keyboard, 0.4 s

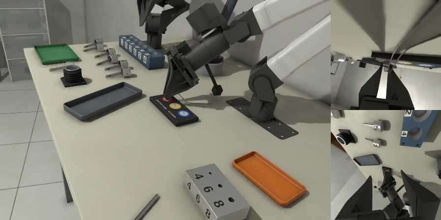R -27 190 823, -4 84 -54, 73 39 56, 75. L 35 316 623, -77 62 -11, 14 0 -99, 16. Camera 1143, 4 51 86, 100 -9 0

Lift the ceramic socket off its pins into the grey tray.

L> a1 r18 x5
